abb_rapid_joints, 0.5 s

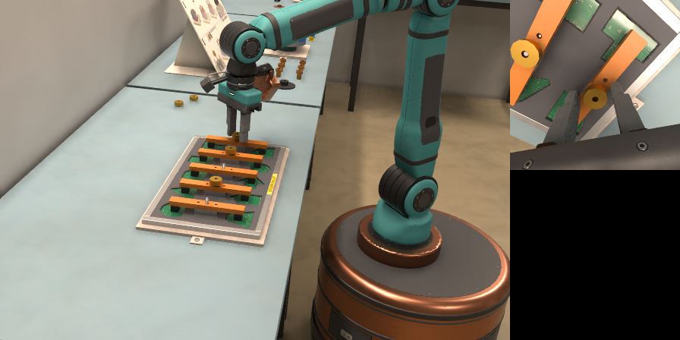R joints -32 0 105 0 75 168, 563 309 59, 0 0 -100, 69 -72 0, 36. Camera 462 1683 647, 4 -90 -44, -100 -7 6
MoveAbsJ [-31.6,0.1,105.1,-0.2,74.7,168.1], vmax, fine, tool0;
g_MoveTo 36.4;

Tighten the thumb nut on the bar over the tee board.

MoveAbsJ [-31.6,0.1,105.0,-0.2,74.7,141.3], vmax, fine, tool0;
